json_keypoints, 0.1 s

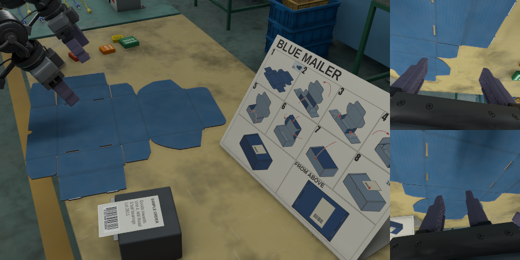R 558 -63 980, 40 21 -89, -46 89 0, 39. L 592 171 987, 46 2 -89, -3 100 0, 94. Base. Camera 691 -920 1489, 16 78 -60, 98 -20 0
{"right": {"points": [509.6, -87.8, 1087.3, 571.6, -89.1, 980.4, 544.5, -36.6, 980.4]}, "left": {"points": [536.9, 169.5, 1093.2, 589.9, 228.4, 986.6, 593.8, 114.4, 986.5]}, "base": [0.0, 0.0, 0.000]}

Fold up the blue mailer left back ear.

{"right": {"points": [510.5, -88.1, 1076.3, 572.5, -89.3, 969.4, 545.5, -36.8, 969.4]}, "left": {"points": [536.9, 169.5, 1082.2, 589.9, 228.4, 975.6, 593.8, 114.4, 975.5]}}
